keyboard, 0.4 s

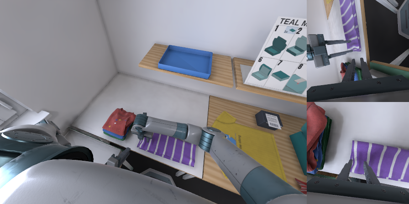R -63 779 272, 0 100 0, 96 0 -28, 45. L -159 743 182, 31 61 73, -20 79 -58, 20. Base. Head 18 52. Camera 1599, 0 79 61, 100 0 0

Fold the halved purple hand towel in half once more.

R> d24 r23 s3 q6 z3
